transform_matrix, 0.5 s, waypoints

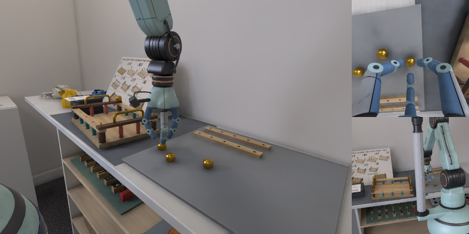R 402 49 53, 0 0 -100, 58 81 0, 34, tips 0 -25 146, 21 12 146, -22 13 146. Base. Camera 33 -362 284, 69 66 -30, 70 -71 3
matrix: -0.812 0.584 -0.003 0.402 0.584 0.812 0.001 0.049 0.003 -0.001 -1.000 0.053; gripper: 0.034; thumb: 0.000 -0.025 0.146; index: 0.021 0.012 0.146; middle: -0.022 0.013 0.146
base: 0.000 0.000 0.000

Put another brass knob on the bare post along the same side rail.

matrix: -0.811 0.585 -0.001 0.402 0.585 0.811 0.000 0.050 0.001 0.000 -1.000 0.028; gripper: 0.033; thumb: 0.000 -0.024 0.146; index: 0.022 0.011 0.146; middle: -0.021 0.013 0.146
